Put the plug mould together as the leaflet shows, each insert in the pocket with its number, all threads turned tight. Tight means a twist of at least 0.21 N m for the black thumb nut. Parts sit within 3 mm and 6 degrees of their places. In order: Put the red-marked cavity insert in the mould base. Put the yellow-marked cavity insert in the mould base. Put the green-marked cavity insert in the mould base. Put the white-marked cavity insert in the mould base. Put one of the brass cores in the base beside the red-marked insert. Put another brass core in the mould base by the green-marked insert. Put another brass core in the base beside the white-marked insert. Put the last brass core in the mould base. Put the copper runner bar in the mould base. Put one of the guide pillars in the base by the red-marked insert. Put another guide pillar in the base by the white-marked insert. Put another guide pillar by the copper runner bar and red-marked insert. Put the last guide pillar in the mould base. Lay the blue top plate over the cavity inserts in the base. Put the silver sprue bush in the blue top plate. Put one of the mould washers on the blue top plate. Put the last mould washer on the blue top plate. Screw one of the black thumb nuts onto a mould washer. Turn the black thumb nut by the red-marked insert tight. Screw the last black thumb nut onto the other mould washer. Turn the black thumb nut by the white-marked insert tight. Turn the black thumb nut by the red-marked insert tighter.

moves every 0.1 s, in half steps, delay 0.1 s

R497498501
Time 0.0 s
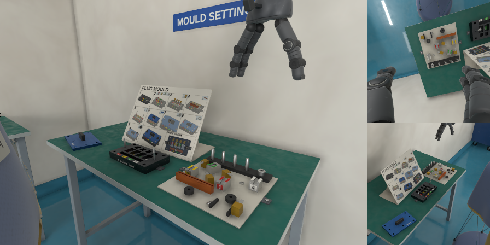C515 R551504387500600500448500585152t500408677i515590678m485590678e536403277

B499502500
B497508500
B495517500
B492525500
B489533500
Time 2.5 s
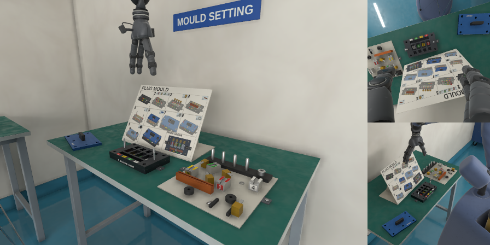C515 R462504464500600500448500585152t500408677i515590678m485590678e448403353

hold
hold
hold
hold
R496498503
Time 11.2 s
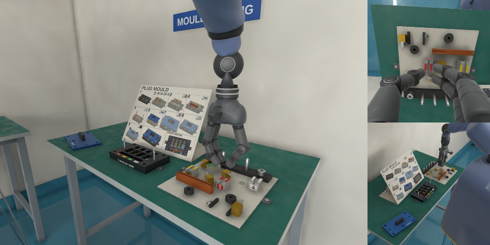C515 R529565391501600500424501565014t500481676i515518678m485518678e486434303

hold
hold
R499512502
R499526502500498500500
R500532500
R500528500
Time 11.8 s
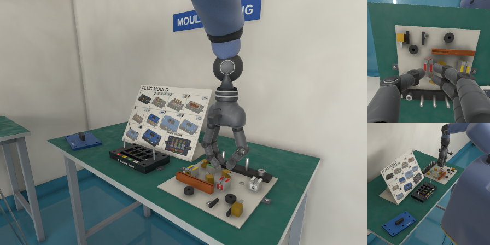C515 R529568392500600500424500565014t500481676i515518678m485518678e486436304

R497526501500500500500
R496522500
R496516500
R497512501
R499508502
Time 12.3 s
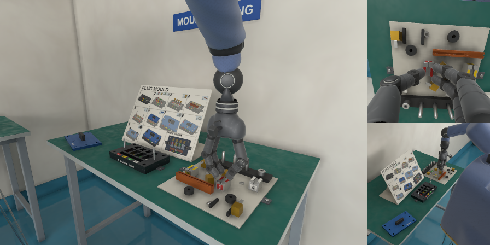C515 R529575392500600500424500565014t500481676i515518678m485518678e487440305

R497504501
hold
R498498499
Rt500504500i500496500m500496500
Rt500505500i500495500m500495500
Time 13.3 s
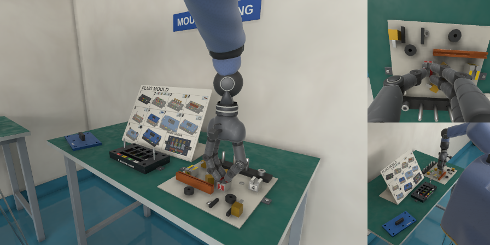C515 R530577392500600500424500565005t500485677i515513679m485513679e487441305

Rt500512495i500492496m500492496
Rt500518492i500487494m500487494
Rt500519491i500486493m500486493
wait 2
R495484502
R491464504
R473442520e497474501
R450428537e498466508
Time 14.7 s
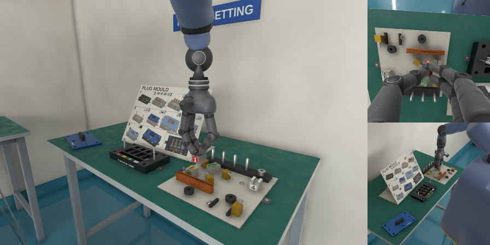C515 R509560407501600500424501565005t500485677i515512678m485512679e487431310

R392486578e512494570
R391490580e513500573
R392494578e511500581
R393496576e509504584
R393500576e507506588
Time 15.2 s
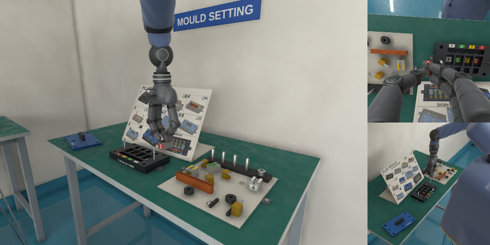C515 R478558429501600499424501565005t500485677i515512678m485512679e491429335

R393506576e504512598
R394510574e501512598
R403520570e500520593
R418528558e497532585
R447532535e499530552
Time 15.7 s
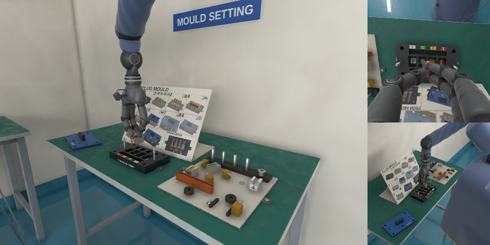C515 R453561447501600499424501565005t500485677i515512678m485512679e491431357

R473530517
R491516504
hold
hold
hold
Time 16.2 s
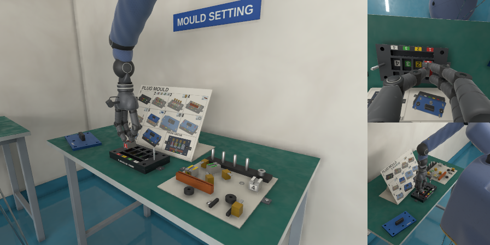C515 R446567452500600500424501565005t500485677i515512678m485512679e490436366

R495504504
R494510506
R495514504
R496512503
R496510503
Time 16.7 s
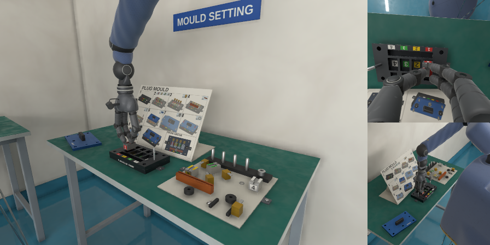C515 R446570453500600500424501565005t500485677i515512678m485512679e490438367

R496506503
R497508501
R497508501
R497506501
R497504501
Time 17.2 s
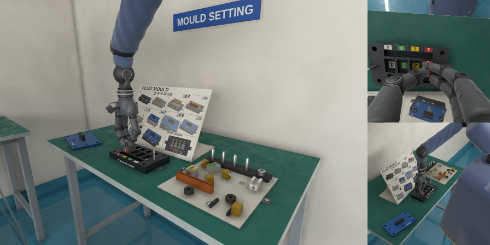C515 R446573453500600499424501565005t500485677i515512678m485512679e491441368

R497502501
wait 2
Rt500517492i500487494m500487494
Rt500509496i500494497m500494497
Rt500500499i500502499m500502499
Rt500497500i500504500m500504500
R497498501t500496500i500505500m500505500
Rm500504500
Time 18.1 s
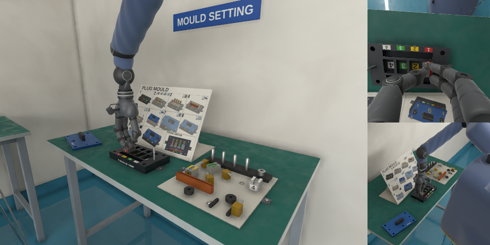C515 R446574453500600500424501565007t500484676i515514678m485514678e491441368

Rm500502500
hold
Ri500499500
Rt500501500i500499500
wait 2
R498484499t500499500i500501500m500501500
R505468496
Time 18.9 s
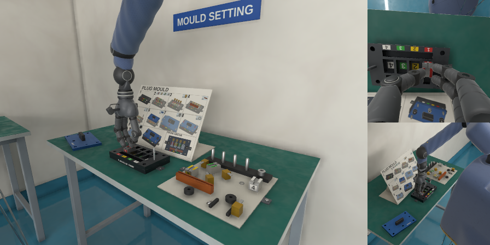C515 R446573453500600500424500565013t500482677i515517678m485517678e491441368

R526454482e503468461
R549450465499500502500e505462432
R572458448e506470410
R587470436e504484400
R595478433e502488401
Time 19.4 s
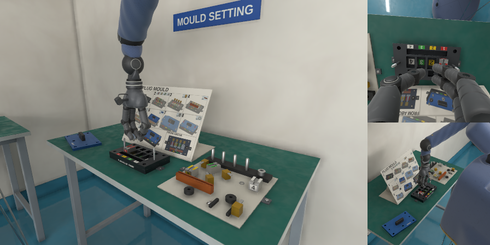C515 R458563444499600500424500565015t500481677i515518678m485518678e491434355

R596488432e499496406
R597494430499502497500e497500405
R596498432e495504413
R596504432e494508424
R596506432e492508430
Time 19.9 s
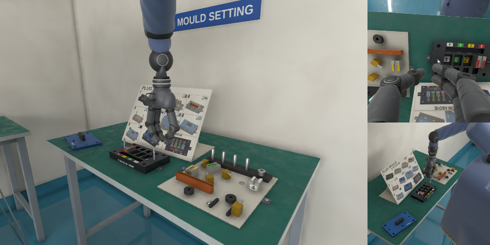C515 R485562425500600500424500565015t500481677i515518678m485518678e491432329

R586508438e492508443
R573510446e494510453
R550512463e496510473
R530510478
R514506492
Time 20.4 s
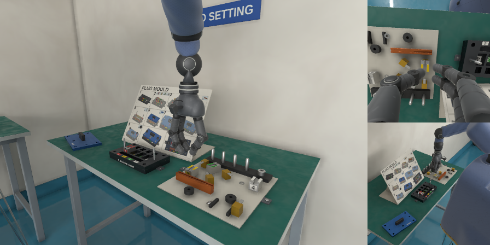C515 R505565411499600500424500565015t500481677i515518678m485518678e489433315

R501500498
hold
hold
R499508502
R499522502
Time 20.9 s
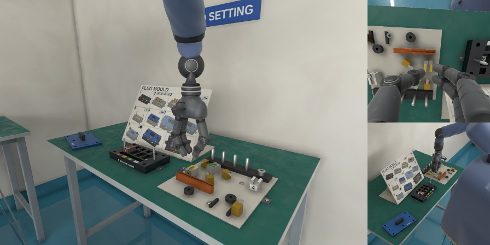C515 R506567410500600500424500565015t500481677i515518678m485518678e489435315

R499528502
R500528500
R498524499
R496522500
R495516502
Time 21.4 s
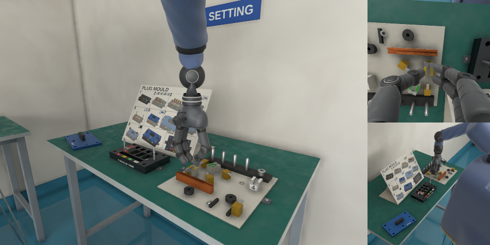C515 R506574410500600500424500565015t500481677i515518678m485518678e490438316

R497512501
R499506502
R497504501
hold
hold
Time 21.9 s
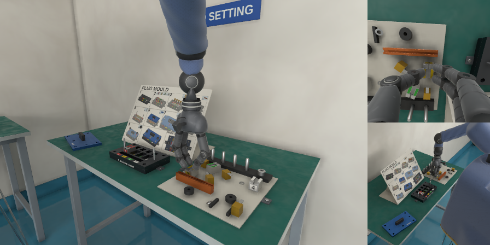C515 R506577410500600500424500565015t500481677i515518678m485518678e490441317

Rt500504500i500496500m500496500
Rt500505500i500495500m500495500
Rt500505500i500495500m500495500
Rt500505500i500495500m500495500
Rt500505500i500500499m500494500
Rt500501500i500499500m500499500
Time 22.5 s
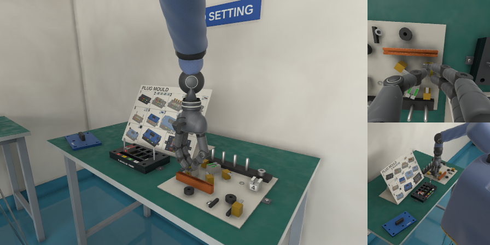C515 R506577410500600500424500565006t500485677i515514678m485514678e490441316

Rt500507496i500494497m500494497
Rt500513493i500489496m500490495
Rt500518491i500485494m500486493
Rm500486494
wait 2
R496484503
R493468505e497482496
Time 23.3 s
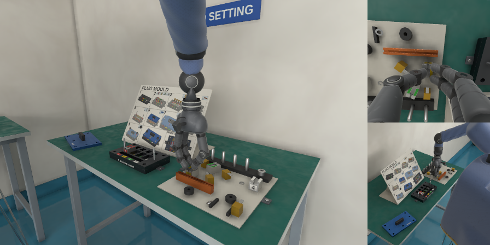C515 R506577410500600500424500565005t500485677i515513678m485513678e490441317

R478446515e496470498
R457432529e498472508
R434432546500500500500e500470521
R416444554e502472538
R404454564e505476550
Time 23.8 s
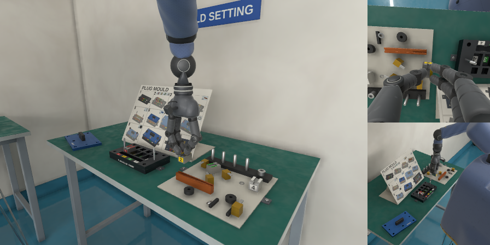C515 R498564416500600500424500565005t500485677i515513678m485513678e489434318

R403464566e506484560
R400474566e506490569
R398484566e506496574
R395496568e505504583
R401510565e504510584
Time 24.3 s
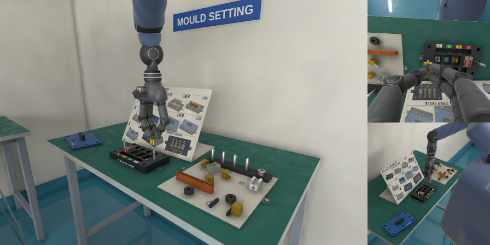C515 R472556433501600500424501565005t500485677i515513678m485513678e491428337

R418528555e504524577
R433540543e504534564
R460540524e504538539
R484530509e504528514
R495516502e503516499
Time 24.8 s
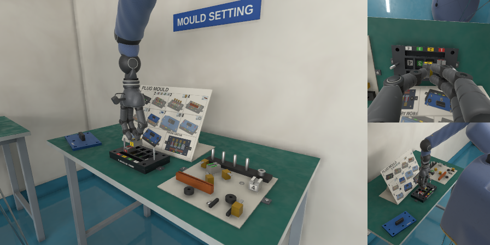C515 R453564446500600499424501565005t500485677i515513678m485513678e491434357

Re501506498
hold
hold
hold
hold
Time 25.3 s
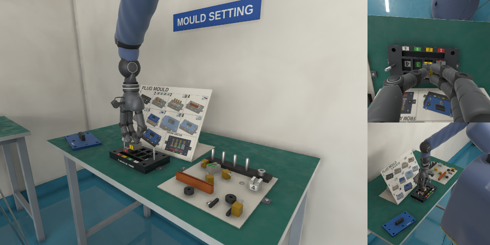C515 R453567446500600500424500565005t500485677i515513678m485513678e491435358

R496502500
R493510501500498500500
R493514501
R496514500
R497510501
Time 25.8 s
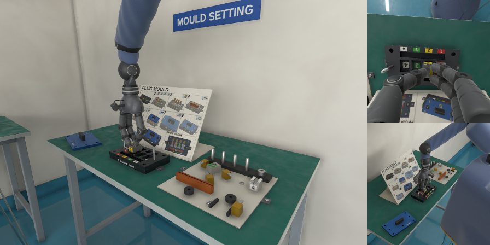C515 R452570446500600500424500565005t500485677i515513678m485513678e492437358

R497508501
R497508501
R497508501
R497508501
R498506499
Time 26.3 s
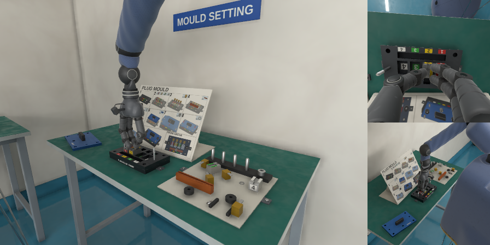C515 R452573446500600500424500565005t500485677i515513678m485513678e492440359

R498502499
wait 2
R497498501t500517492i500487494m500488494
Rt500509496i500494497m500494497
Rt500500499i500501499m500501499
Rt500496500i500504500m500504500
Rm500504500
R497498501t500496500
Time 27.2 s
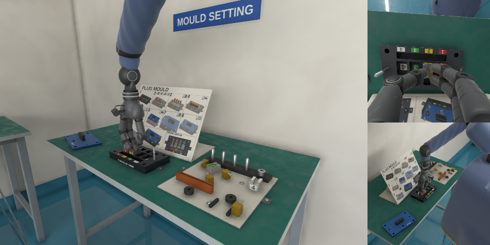C515 R452574446500600500424500565007t500485676i515514678m485514678e492441359

Rm500501500
hold
hold
Rt500501500
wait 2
R501484498t500499500i500501500m500501500
R509470496500502500500m500502500
R535462485500506500500m500501500e501472457
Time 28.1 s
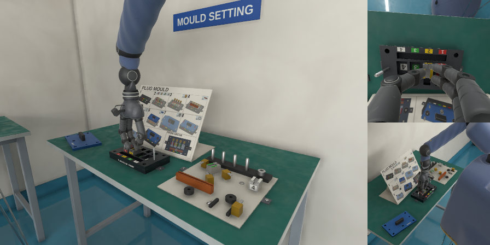C515 R453572446500600500424500565013t500481676i515517678m485517678e492439357

R564462474500510500500
R593468462500514500500
R606476455500516500500
R614482453500518500500e498490424
R613486452498518499500
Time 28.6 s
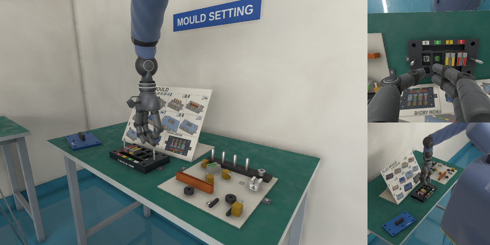C515 R472565438499600500431499572015t500481676i515518678m485518678e492435342

R612490454499516497500
R614494453499518497500
R614496453499518497500e497506460
R612498454499516497500e497502469
R605500457499516497500e498506478
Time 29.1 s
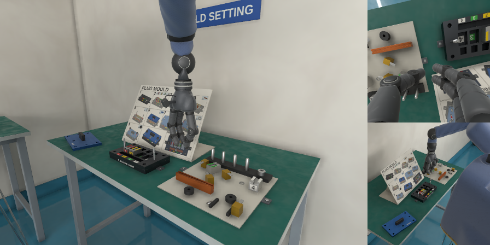C515 R503563425499600500443499582015t500481676i515518678m485518678e491435327

R591504463499514497500e500512484
R563506473499510497500e501512494
R539508483499506497500
R515502492
hold
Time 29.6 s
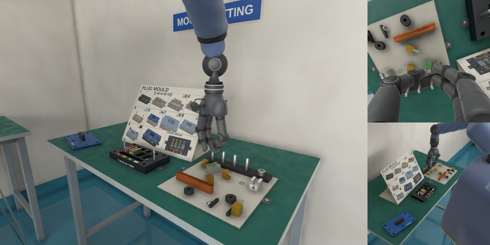C515 R525565416500600500453500588015t500481676i515518678m485518678e491436323

R496496503
hold
R497498501500502500500
hold
R497504501
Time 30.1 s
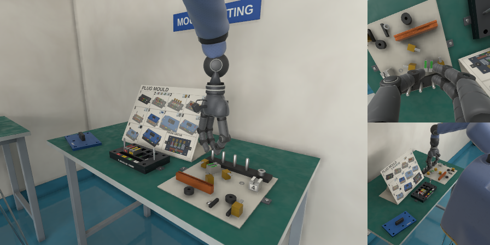C515 R525566416500600500453500588015t500481676i515518678m485518678e491436323

R498516504
R498526504
R499530502
R500526500
R497522501
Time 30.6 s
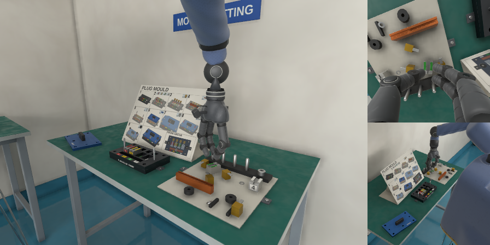C515 R525571417500600500453500588015t500481676i515518678m485518678e491440324

R496518500
R496514500
R497510501
R497506501
R497502501
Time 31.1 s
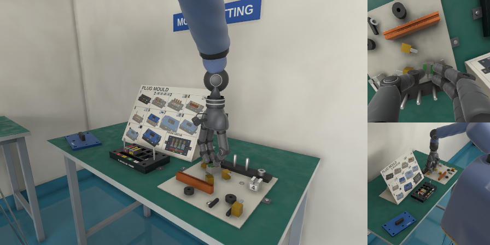C515 R525577416500600500453500589015t500481676i515518678m485518678e492443325

hold
Rt500504500i500496500m500496500
Ri500495500m500495500
Rt500504500i500495500m500495500
Rt500505500i500495500m500495500
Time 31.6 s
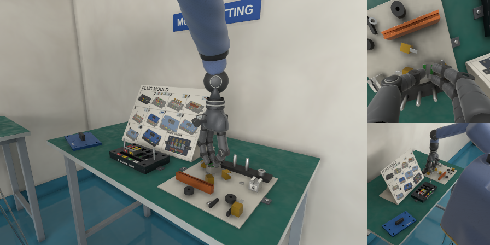C515 R525577417500600500453500589010t500483676i515516678m485516678e492443325

Ri500495500m500495500
Rt500499500i500494500m500494500
Rt500504498i500497498m500497498
Rt500511495i500493496m500493496
Rt500518492i500489494m500489494
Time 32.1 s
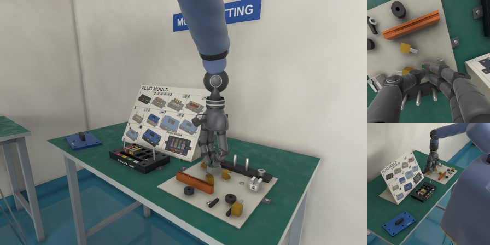C515 R525577417500600500453500589005t500484677i515512679m485512679e492443325

Rt500519492i500486494m500486494
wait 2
R497484501500498500500e500492504
R493470501500492500500e498484499
R482452508500476500500e496472498
R467446511500456500500e496466500
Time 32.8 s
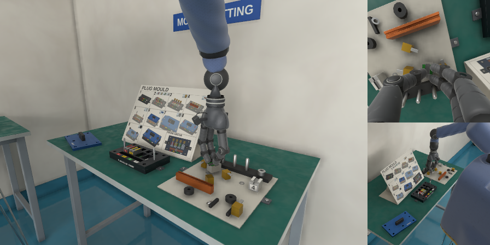C515 R525575417500600500451500587005t500485677i515513678m485513678e491441325

R456448517500438500500e495460509
R449460518500426500500
R448466520500422500500
R448470520500422500500
R446474521500418500500e496468520
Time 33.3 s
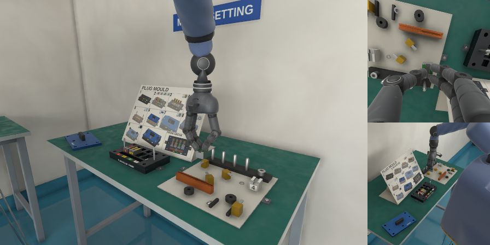C515 R514564421500600501411500547005t500485677i515513678m485513678e490431325

R444478520499418502500e496466525
R444478520499420502500e498484520
R446482521500420500500e502508508
R444484520500418500500
R445486518500418500500
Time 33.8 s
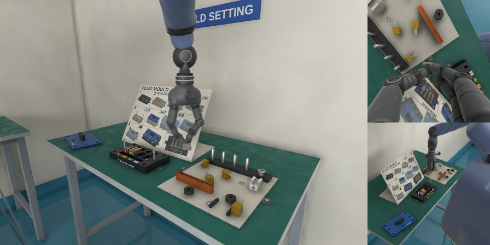C515 R500559426500600500404500472005t500485677i515513678m485513678e489425329

R446486521500420500500
R444490520500420500500
R443492521499418502500e497480530
R444492520499416502500e495476534
R446494521500418500500e496480532
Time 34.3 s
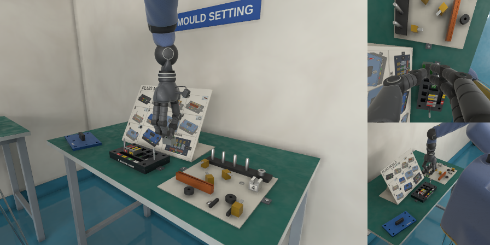C515 R485557431500600500450500413005t500485677i515513678m485513678e488420336

R444498520500420500500e497486530
R444502520502420501500e496488532
R444504520502418501500e505520521
R446508521500420500500e509532521
R447516519499422502500e505520532
